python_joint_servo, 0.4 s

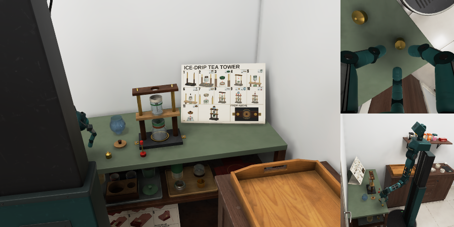R joints -24 -1 86 -40 -90 -81, 359 46 85, 0 -1 -100, -30 95 -1, 43, tips 0 -30 153, 26 15 152, -26 15 153. Torso joints 824. Base. Camera -653 -285 743, 88 -4 -47, -9 -99 -7
arm.servo_j([-0.421, -0.026, 1.492, -0.703, -1.567, -1.421])
arm.gripper.move(0.043)
arm.move_thumb(0.000, -0.030, 0.153)
arm.move_index(0.026, 0.015, 0.152)
arm.move_middle(-0.026, 0.015, 0.153)
torso.move(0.824)
base.move(0.000, 0.000, 0.000)

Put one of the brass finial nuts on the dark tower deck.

arm.servo_j([-0.440, -0.006, 1.361, -0.698, -1.489, -1.333])
arm.gripper.move(0.044)
arm.move_index(0.026, 0.015, 0.153)
arm.move_middle(-0.026, 0.015, 0.152)
base.move(0.000, 0.000, 0.001)
